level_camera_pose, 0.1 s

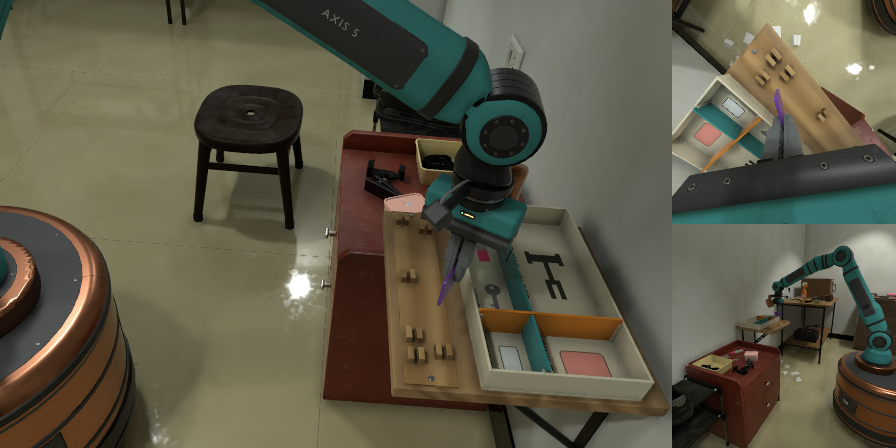R 196 485 518, 0 100 0, -85 0 53, 3. Base. Camera 1209, 5 63 78, 100 -8 0
R549621380500600500415500553003 B500500500

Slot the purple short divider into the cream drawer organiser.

R556621388501600500437500577000
